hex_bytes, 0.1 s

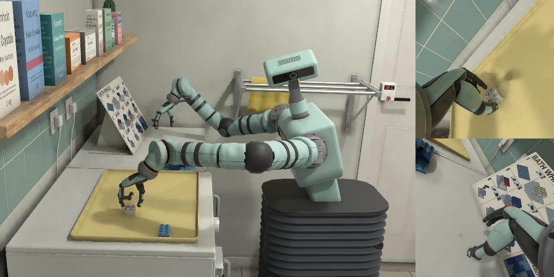R -183 600 2106, 1 100 0, -85 1 -53, 64, tips 13 1 104, 18 78 105, 3 78 105. L -217 638 1341, 0 100 0, 100 0 5, 23, tips 13 -15 104, 13 -64 105, 5 -37 63. Base. Camera 1527, 1 30 95, 100 -4 0

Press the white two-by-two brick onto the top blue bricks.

80080080080080080033B8008008008008008008008008007FD80183680080780AB67800800800800800800800800800800800800
